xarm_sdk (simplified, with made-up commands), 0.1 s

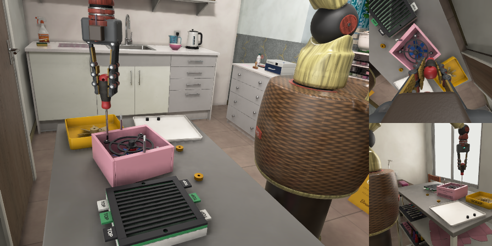R 705 130 238, -1 0 -100, 99 -12 -1, 29. Camera 510 848 434, -4 -93 -37, -100 2 7
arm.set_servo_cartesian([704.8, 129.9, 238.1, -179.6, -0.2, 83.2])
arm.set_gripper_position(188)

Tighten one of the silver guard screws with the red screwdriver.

arm.set_servo_cartesian([704.5, 129.6, 237.1, -180.0, -0.3, 112.2])
arm.set_gripper_position(132)
